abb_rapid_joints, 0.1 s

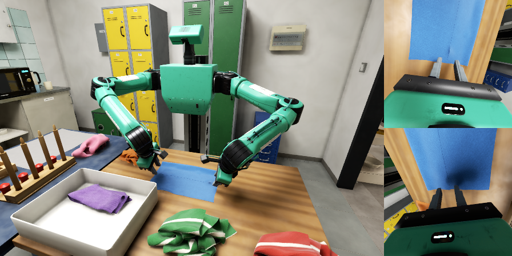R joints 92 11 -113 73 -57 80 -36, 574 -4 43, -43 5 -90, 90 0 -43, 32. L joints 76 47 -88 82 112 -89 -53, 581 268 44, -40 -34 -85, -90 -1 43, 32. Torso joints 596. Base. Camera 1189 341 516, -89 -26 -38, -28 96 0
T_ROB_R: MoveAbsJ [92.2,10.7,-113.2,72.5,-57.1,80.3,-35.9], vmax, fine, tool0;
T_ROB_R: g_MoveTo 31.7;
T_ROB_L: MoveAbsJ [76.2,47.3,-88.0,81.5,112.3,-89.2,-53.2], vmax, fine, tool0;
T_ROB_L: g_MoveTo 31.6;
Set_torso [596.1];
Set_base [0.0,0.0,0.0];

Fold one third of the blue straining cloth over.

T_ROB_R: MoveAbsJ [94.2,10.4,-113.9,73.0,-60.9,77.4,-34.6], vmax, fine, tool0;
T_ROB_L: MoveAbsJ [78.6,46.0,-88.7,82.7,105.7,-87.8,-52.2], vmax, fine, tool0;
